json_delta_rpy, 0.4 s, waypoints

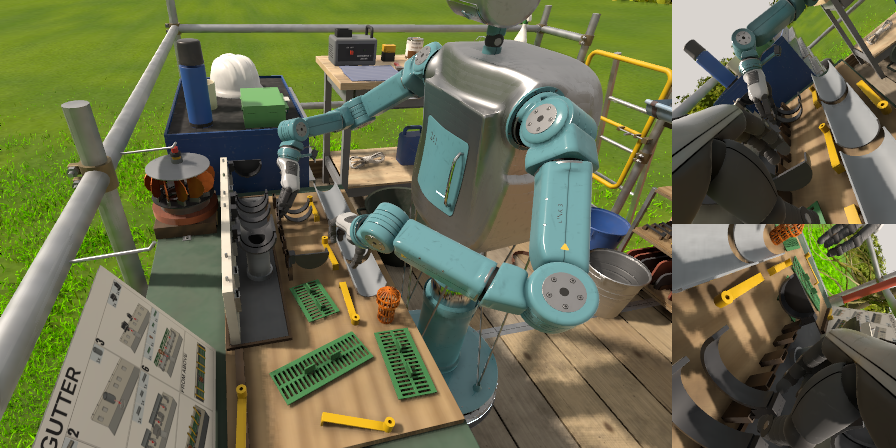R 506 -180 846, 35 0 -94, 1 100 0, 17, tips 16 25 124, 15 69 126, 6 44 74. L 400 117 903, 6 -25 -97, -23 94 -26, 63, tips 15 -7 125, 21 -86 125, 4 -86 125. Base. Camera 616 786 1456, -22 -79 -57, -97 25 4

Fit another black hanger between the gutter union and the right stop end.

{"right": {"position": {"x": 0.3, "y": -1.3, "z": -1.5}, "grip": 0.10, "thumb": {"thumb_x": 0.0, "thumb_y": 4.0, "thumb_z": 1.0}, "index": {"index_x": 0.0, "index_y": -6.0, "index_z": 0.0}, "middle": {"middle_x": 0.0, "middle_y": 0.1, "middle_z": 0.2}}, "left": {"thumb": {"thumb_x": 0.1, "thumb_y": 0.4, "thumb_z": 0.0}, "index": {"index_x": 0.0, "index_y": -0.4, "index_z": 0.0}, "middle": {"middle_x": 0.1, "middle_y": -0.6, "middle_z": 0.0}}, "base": {"forward": -0.1, "left": 0.0, "turn_left": 0.0}}
